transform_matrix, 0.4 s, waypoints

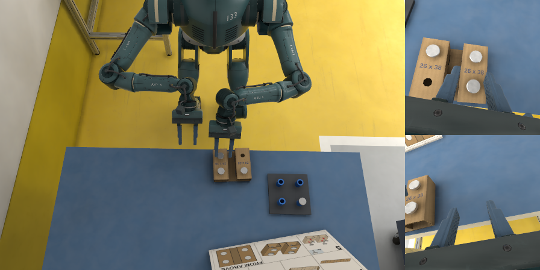R 541 -98 64, 82 0 -58, 0 -100 -1, 45. L 595 35 90, 66 -3 -75, -5 -100 -1, 39. Base. Camera 956 -18 1162, -37 -2 -93, -2 100 -2
right matrix: 0.575 -0.002 0.818 0.541 -0.007 -1.000 0.002 -0.098 0.818 -0.007 -0.575 0.064; gripper: 0.045
left matrix: 0.753 -0.047 0.656 0.595 -0.039 -0.999 -0.027 0.035 0.657 -0.005 -0.754 0.090; gripper: 0.039
base: 0.000 0.000 0.000

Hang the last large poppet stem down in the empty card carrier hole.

right matrix: 0.575 -0.002 0.818 0.541 -0.007 -1.000 0.002 -0.098 0.818 -0.006 -0.575 0.064
left matrix: 0.721 0.066 0.689 0.667 0.040 -0.998 0.054 0.163 0.691 -0.011 -0.722 0.114; gripper: 0.041
